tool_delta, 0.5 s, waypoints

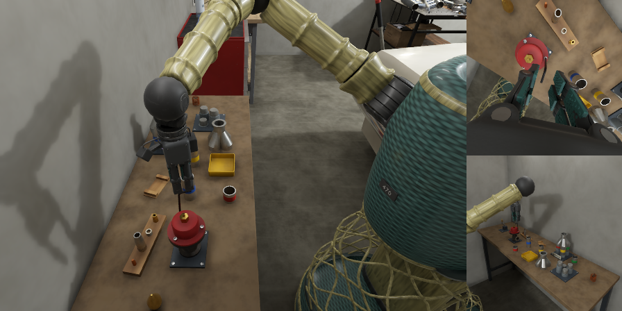R -134 490 485, 0 100 1, -36 -1 93, 30. Camera 735, 0 64 76, 100 0 0

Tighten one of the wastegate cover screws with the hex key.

R498499515500506500494
